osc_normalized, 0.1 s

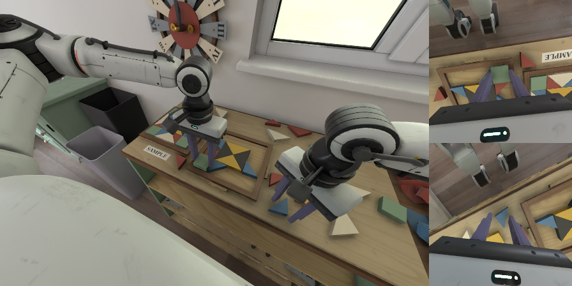R 347 -65 41, 0 0 -100, 58 82 0, 48. L 377 196 56, 0 0 -100, 0 100 0, 48. Base. Head 27 46. Camera 142 36 425, 62 31 -72, 45 -89 0

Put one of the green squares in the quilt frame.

[0.001, -0.001, -0.009, 0.000, 0.000, 0.000, 0.56, -0.003, 0.002, -0.015, 0.000, 0.000, 0.000, 0.01, 0.000, 0.000, 0.000, 0.000, 0.000]
